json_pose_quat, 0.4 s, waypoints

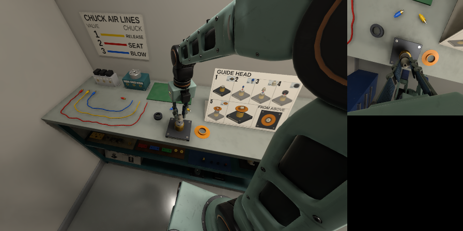R 356 260 132, 0 0 -100, 63 -78 0, 27. Base. Camera -7 161 568, 61 22 -76, 34 -94 0
{"arm": {"position": [0.356, 0.260, 0.132], "rotation": [0.000, -0.943, -0.334, -0.001], "gripper": 0.027}, "base": [0.000, 0.000, 0.000]}

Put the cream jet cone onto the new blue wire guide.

{"arm": {"position": [0.356, 0.259, 0.128], "rotation": [-0.001, -0.942, -0.335, 0.000], "gripper": 0.013}}
